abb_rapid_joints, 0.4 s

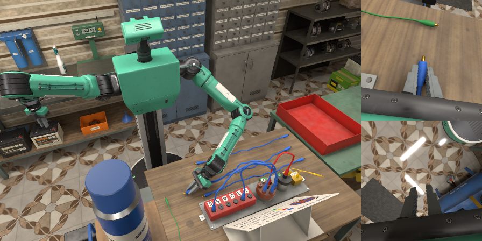R joints 136 45 78 126 75 55 40, -37 -618 239, 1 0 -100, 50 87 1, 17. L joints 45 37 -71 94 87 -48 131, 546 46 21, 2 -70 -71, -100 -4 0, 15. Torso joints 702. Base. Camera 1214 -220 1128, -72 25 -65, 35 93 -3
T_ROB_R: MoveAbsJ [136.1,44.9,77.7,126.3,75.3,54.8,40.0], vmax, fine, tool0;
T_ROB_R: g_MoveTo 17.3;
T_ROB_L: MoveAbsJ [44.8,37.0,-70.9,93.9,86.9,-48.1,130.9], vmax, fine, tool0;
T_ROB_L: g_MoveTo 15.0;
Set_torso [702.2];
Set_base [0.0,0.0,0.0];

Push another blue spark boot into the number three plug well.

T_ROB_R: MoveAbsJ [136.1,45.0,77.7,126.3,75.4,54.7,39.9], vmax, fine, tool0;
T_ROB_L: MoveAbsJ [58.1,35.5,-76.6,95.4,80.9,-65.1,139.8], vmax, fine, tool0;
T_ROB_L: g_MoveTo 0.0;
Set_torso [703.1];
